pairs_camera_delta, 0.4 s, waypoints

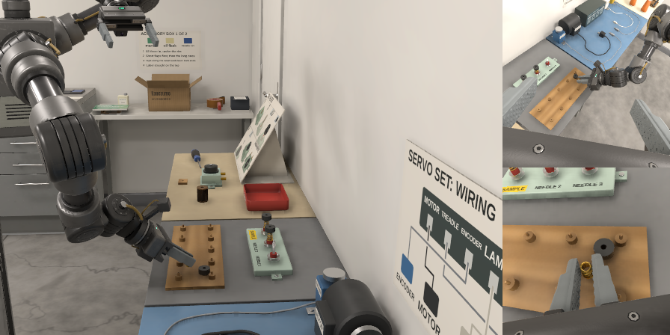R -145 210 1228, 73 52 45, 37 26 -89, 15. L -302 -322 1367, 42 75 -50, -85 14 -51, 110. Camera 1389, 1 -96 -28

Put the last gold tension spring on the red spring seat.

R: position x=+63 y=-56 z=-1 rotation rx=+0.2 ry=+4.5 rz=+1.7 grip=-5 | L: position x=+0 y=+0 z=+0
